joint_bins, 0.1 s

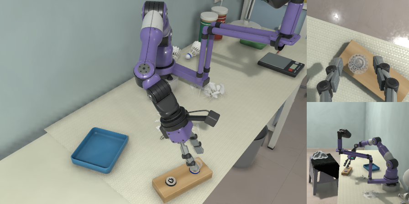R joints -35 47 72 -43 45 139, 275 354 827, -18 46 -87, 93 36 0, 46. Camera 685 566 1357, -59 -52 -62, -66 75 1

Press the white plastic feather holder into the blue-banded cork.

115 129 117 155 150 121 55
